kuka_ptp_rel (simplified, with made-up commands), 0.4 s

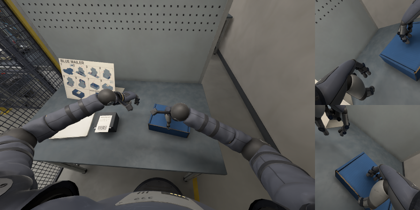R joints 42 25 -65 112 23 -88 66, 471 -26 113, -12 7 -99, 99 9 -11, 70, tips 15 6 124, 21 88 125, 5 96 126, -13 88 122, -27 88 109. L joints 42 52 -57 111 41 -55 29, 545 183 140, 10 -1 -100, -89 45 -9, 33, tips 15 -23 124, 24 -71 125, 6 -70 126, -10 -40 66, -21 -39 60. Torso joints 823. Base. Head 4 51. Camera 128 5 679, 63 5 -78, 8 -100 0

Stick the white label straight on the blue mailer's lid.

R: PTP_REL {A1 4.45, A2 9.80, A3 1.65, A4 -0.08, A5 14.69, A6 12.17, A7 -21.25}
R: GRIP(70.5)
R: SET_middle({middle_x -1.1, middle_y -10.1, middle_z -0.1})
R: SET_little({little_x -0.1, little_y 2.0, little_z 0.0})
L: PTP_REL {A1 -29.00, A2 13.29, A3 11.00, A4 15.28, A5 -42.20, A6 11.15, A7 32.69}
L: GRIP(22.4)
L: SET_thumb({thumb_x -0.4, thumb_y -3.5, thumb_z -1.0})
L: SET_index({index_x 0.0, index_y 3.0, index_z -0.5})
L: SET_middle({middle_x 0.0, middle_y 3.1, middle_z -1.0})
L: SET_ring({ring_x 0.0, ring_y -0.1, ring_z -0.9})
L: SET_little({little_x -0.2, little_y 0.0, little_z -1.1})
